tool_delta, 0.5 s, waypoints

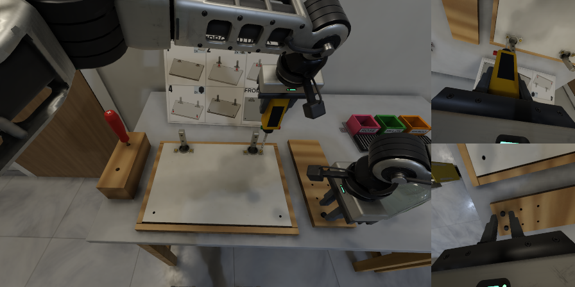R 268 428 157, 0 100 0, 1 0 100, 25. L 142 283 353, 1 94 35, -100 0 1, 42. Base. Head 0 50. Camera 1321, 0 76 64, 100 0 0

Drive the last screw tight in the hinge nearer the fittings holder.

R500501500500500500500 L503500509500501500490 B500500500
